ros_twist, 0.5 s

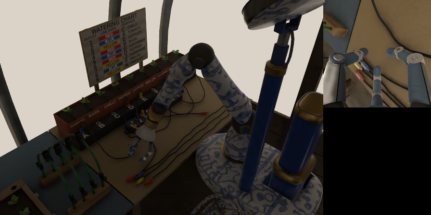R 403 311 47, 5 61 -79, -6 -79 -61, 45, tips 0 -30 147, 26 15 147, -27 15 146. Base. Camera -322 887 1037, 55 -57 -62, -73 -68 -1

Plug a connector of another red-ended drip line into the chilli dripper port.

twist: {linear: {x: -0.022, y: 0.022, z: 0.055}, angular: {x: 0.02, y: 0.08, z: -0.05}}
gripper: {position: 0.045}
thumb: {thumb_x: 0.000, thumb_y: 0.000, thumb_z: 0.000}
index: {index_x: 0.000, index_y: 0.000, index_z: 0.000}
middle: {middle_x: 0.000, middle_y: 0.000, middle_z: 0.000}
cmd_vel: {linear: {x: 0.000, y: 0.000}, angular: {z: 0.000}}
